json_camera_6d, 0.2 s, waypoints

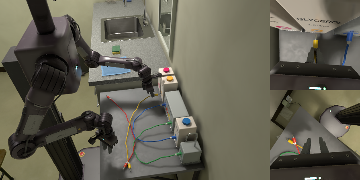R -144 312 1113, -2 79 61, -79 -38 48, 26. L 120 33 1449, 30 69 66, 12 66 -74, 7. Base. Camera 1057, -5 -74 -67
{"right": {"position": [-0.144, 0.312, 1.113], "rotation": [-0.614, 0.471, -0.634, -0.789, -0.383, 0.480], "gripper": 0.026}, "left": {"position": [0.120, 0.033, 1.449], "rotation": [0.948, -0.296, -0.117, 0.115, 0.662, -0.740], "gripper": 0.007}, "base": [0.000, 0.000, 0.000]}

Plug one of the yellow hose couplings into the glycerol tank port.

{"right": {"position": [-0.144, 0.312, 1.113], "rotation": [-0.614, 0.471, -0.634, -0.789, -0.384, 0.479], "gripper": 0.026}, "left": {"position": [0.127, 0.031, 1.448], "rotation": [0.950, -0.291, -0.117, 0.112, 0.664, -0.740], "gripper": 0.000}, "base": [0.000, 0.000, 0.000]}
